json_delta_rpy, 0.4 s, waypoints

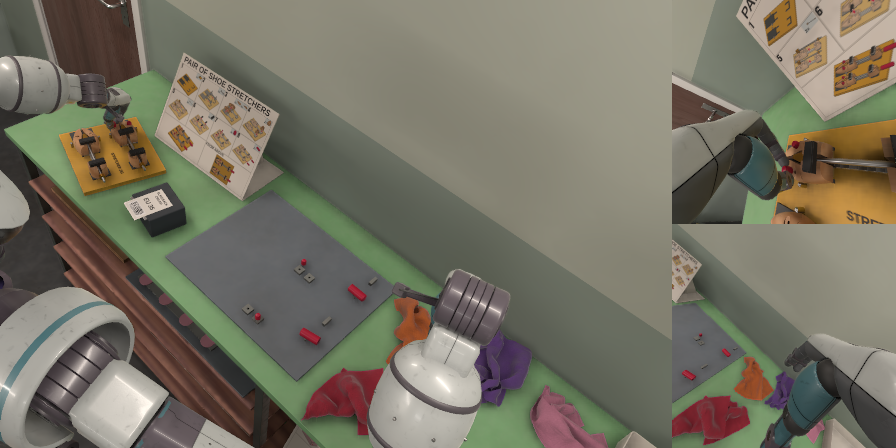R 465 -672 458, 0 0 -100, 100 0 0, 119, tips 21 -14 152, 30 130 154, 6 130 155. L 876 530 79, -1 33 -94, -99 -13 -4, 1, tips 22 -42 153, 24 -72 155, 9 -56 79. Base. Camera -157 -662 1303, 63 23 -74, 46 -88 13

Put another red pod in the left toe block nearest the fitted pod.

{"right": {"position": {"x": -0.1, "y": 0.1, "z": 0.1}}, "left": {"position": {"x": 0.6, "y": -0.2, "z": -8.8}, "rotation": {"roll": 0.0, "pitch": -0.1, "yaw": 0.0}, "grip": 0.00, "thumb": {"thumb_x": 1.4, "thumb_y": -11.7, "thumb_z": -3.9}, "index": {"index_x": 1.6, "index_y": 10.7, "index_z": -3.6}, "middle": {"middle_x": 0.0, "middle_y": -0.1, "middle_z": 0.0}}, "base": {"forward": 0.1, "left": 0.1, "turn_left": 0.0}}
